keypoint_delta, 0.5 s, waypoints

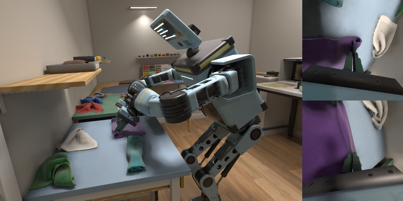R -231 374 1004, -58 75 -33, -75 -65 -15, 5. L -195 376 859, -65 76 -2, -75 -65 -14, 5. Base. Camera 1162, -1 25 97, 100 5 0

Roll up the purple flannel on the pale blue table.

R500500500504504501497498499 L501499500497497500504503501 B500500500
